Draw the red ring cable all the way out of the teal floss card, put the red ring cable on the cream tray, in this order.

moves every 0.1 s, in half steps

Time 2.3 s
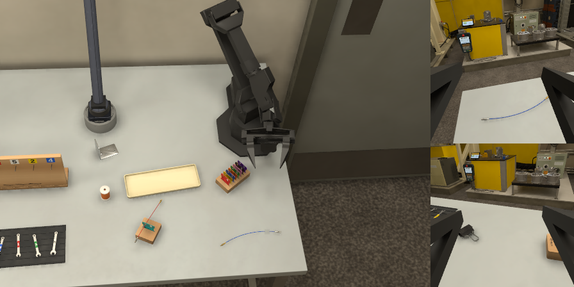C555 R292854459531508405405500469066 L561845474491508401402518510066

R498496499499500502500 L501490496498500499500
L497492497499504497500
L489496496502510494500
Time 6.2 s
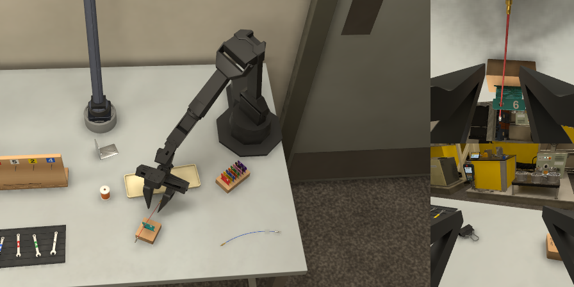C555 R292854459531508405405500469066 L486883458478578442592497461028

L487500475
L490494480
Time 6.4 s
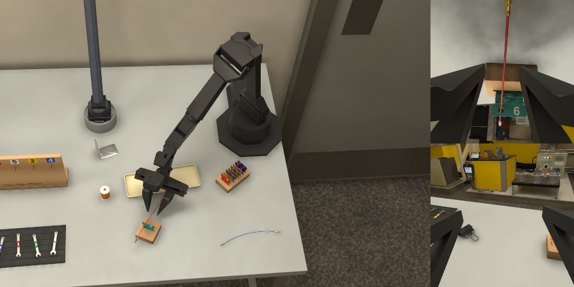C555 R292854459531508405405500469066 L485885457478578441592496460028

L491488482497500503497
hold
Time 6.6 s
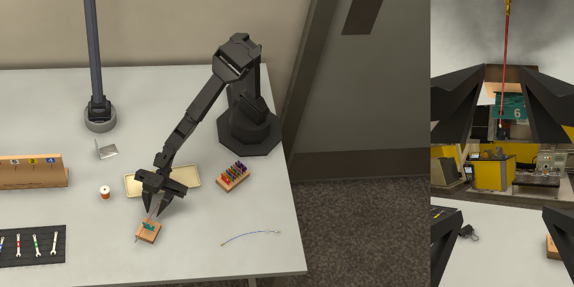C555 R292854459531508405405500469066 L485885456478578441592496460026

hold
hold
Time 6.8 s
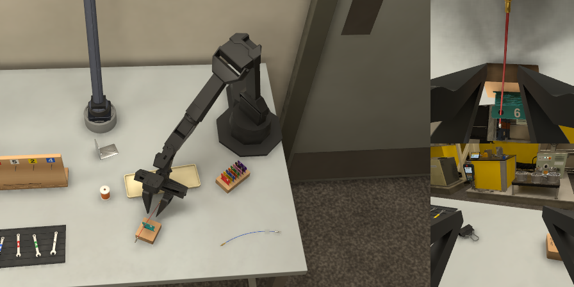C555 R292854459531508405405500469066 L485885456478578441592496460025

hold
L493486489497500503475
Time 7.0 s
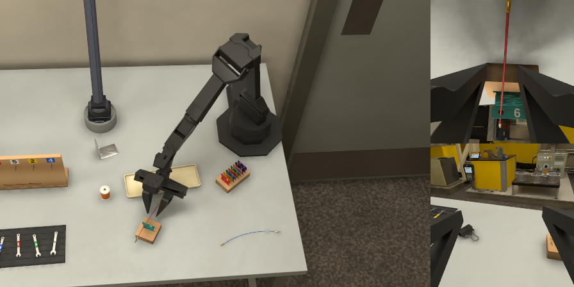C555 R292854459531508405405500469066 L485885456478578441592496460025

hold
hold
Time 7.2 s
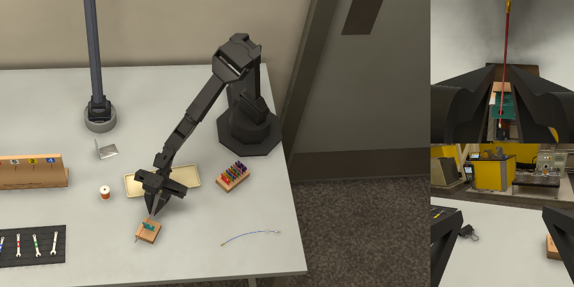C555 R292854459531508405405500469066 L485885456478578441592496460007

hold
hold
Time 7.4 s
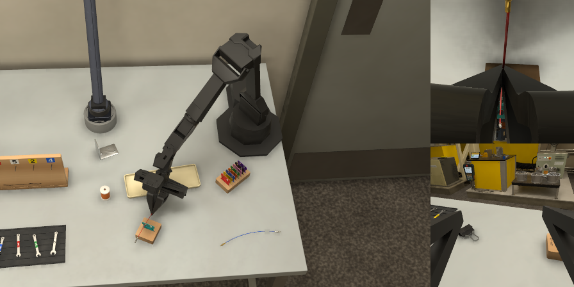C555 R292854459531508405405500469066 L485885456478578441592496460000

hold
L494484492
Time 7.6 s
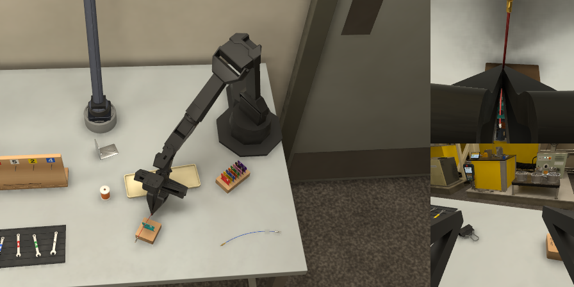C555 R292854459531508405405500469066 L485885456478578441592496460000

L496480494501498503500
L499472504506498500500
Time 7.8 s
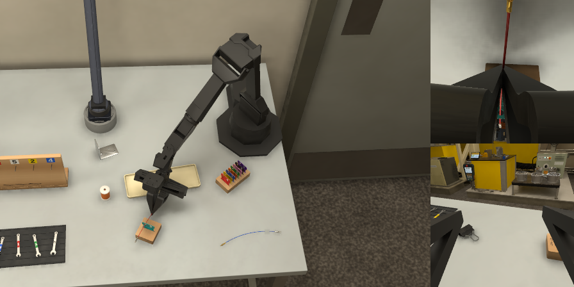C555 R292854459531508405405500469066 L485885456478578442592496460000

L502460513511496497500
L501446522515492499500
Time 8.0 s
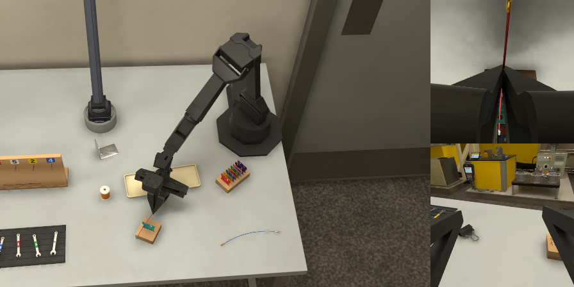C555 R292854459531508405405500469066 L486886458481581445591494459000

L499440527517490499500
L494442530519492500500
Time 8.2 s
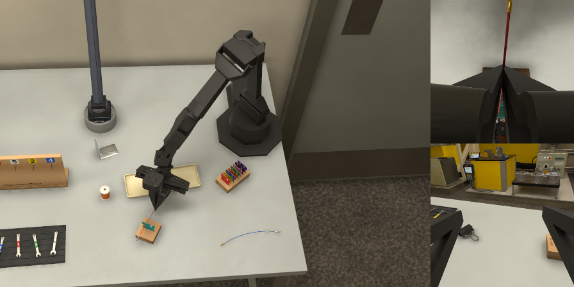C555 R292854459531508405405500469066 L488883460485585449592493461000

L491448527514494503500
L488456517509496505500
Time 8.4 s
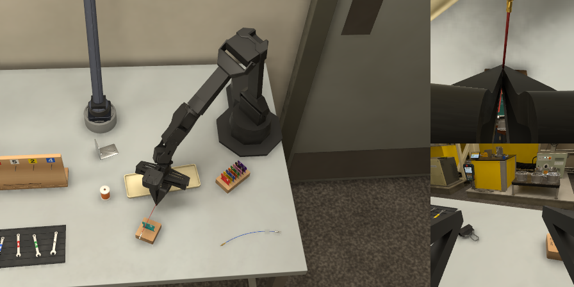C555 R292854459531508405405500469066 L488881463487588454593494463000

hold
L485466499498500506500
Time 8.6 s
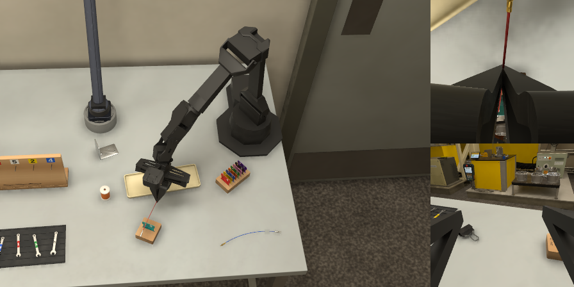C555 R292854459531508405405500469066 L489880464488589456593495464000

hold
hold
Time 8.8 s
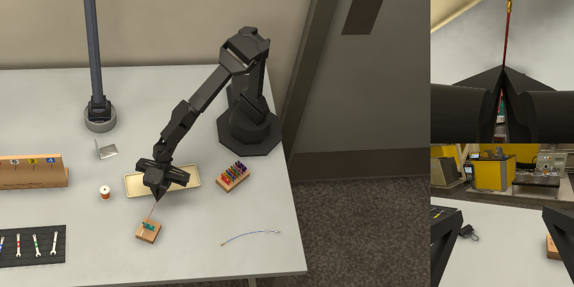C555 R292854459531508405405500469066 L489880465489590457593495464000

hold
L484468497493504508500
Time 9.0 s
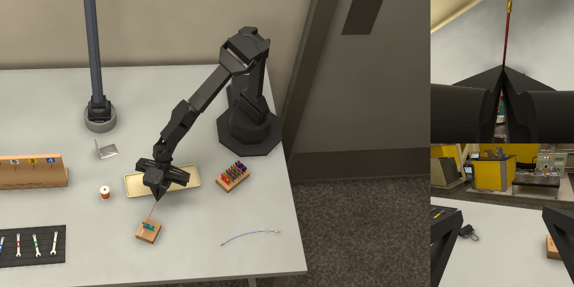C555 R292854459531508405405500469066 L489880465489590457593495465000

L487468502
L492468512491506508500
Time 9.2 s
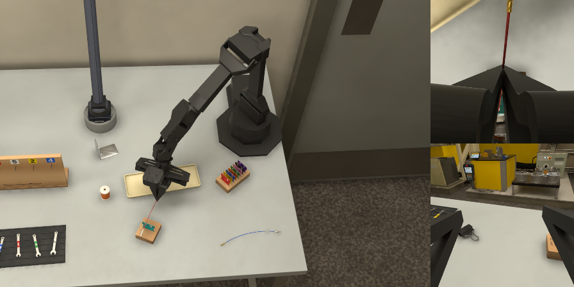C555 R292854459531508405405500469066 L488879465488589456593496464000

L501472523
L504476533494504506500
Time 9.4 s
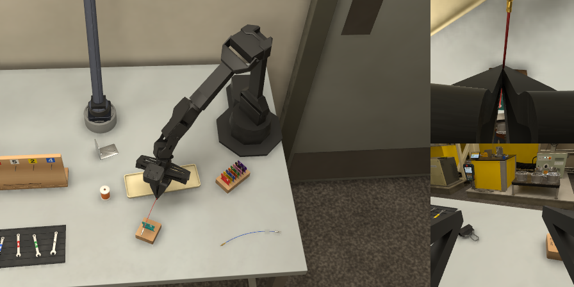C555 R292854459531508405405500469066 L489878466487589455593495463000

L506478538
L509478543
